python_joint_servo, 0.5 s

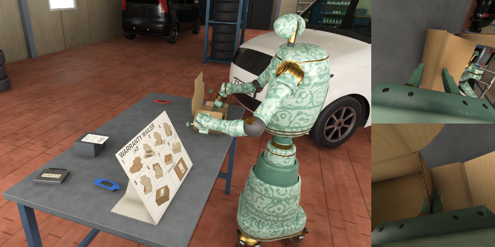R joints 32 29 -51 107 51 -101 82, 470 -150 819, 41 1 -91, 3 -100 0, 3. L joints 36 48 -50 90 133 -67 26, 442 155 874, 2 -87 -50, 2 -50 87, 45. Torso joints 352. Base. Camera 202 1614 1571, 22 -88 -43, -96 -26 4
right.servo_j([0.551, 0.503, -0.882, 1.864, 0.884, -1.767, 1.428])
right.gripper.move(0.003)
left.servo_j([0.627, 0.840, -0.871, 1.567, 2.324, -1.169, 0.453])
left.gripper.move(0.045)
torso.move(0.352)
base.move(0.000, 0.000, 0.000)

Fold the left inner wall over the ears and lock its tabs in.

right.servo_j([0.545, 0.503, -0.891, 1.850, 0.855, -1.737, 1.418])
right.gripper.move(0.000)
left.servo_j([0.793, 0.797, -1.026, 1.713, 2.021, -1.107, 0.816])
